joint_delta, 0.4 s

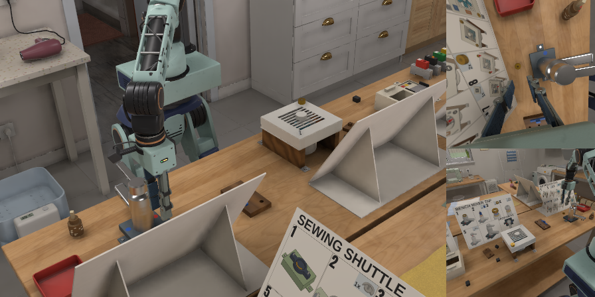R joints 21 52 -22 67 18 66 45, 550 -337 133, -2 1 -100, -100 -2 2, 36. Torso joints 418. Base. Camera 1465 -778 921, -70 48 -54, 59 81 -5

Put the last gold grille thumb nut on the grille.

R525570513468512455483500
